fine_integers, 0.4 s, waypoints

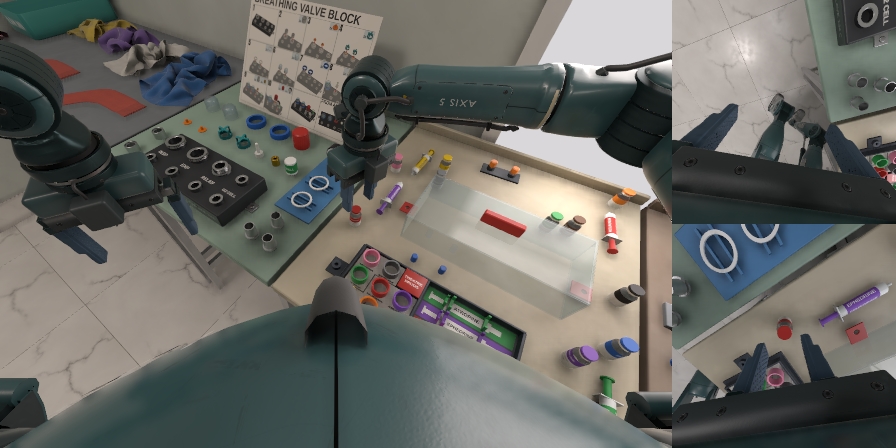R 463 -42 936, 0 0 -100, 60 -80 0, 42. L 325 269 998, -1 1 -100, 41 -91 -1, 110. Base. Head 0 52. Camera 105 0 1314, 62 0 -79, 0 -100 0
46267,-4211,93572,-29766,-9936,-62,4211,32510,26901,99783,-30650,-6559,123,11000,0,0,0,4,9074

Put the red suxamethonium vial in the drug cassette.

47015,-4237,93617,-29658,-10332,-187,4211,32488,26898,99785,-30748,-6395,133,11000,-2,1,-1,-2,9049
